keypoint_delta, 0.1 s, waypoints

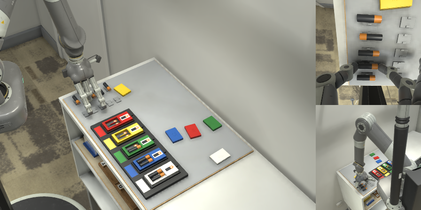R -331 1212 1340, 2 100 -3, 55 -4 -83, 47, tips 0 -37 176, 30 119 161, 0 34 178, -30 120 161. Base. Camera 1248, -2 69 72, 100 2 0

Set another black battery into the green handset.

R500490500508499488492501513t500504499i500496503m500496499r500495503 B501500500
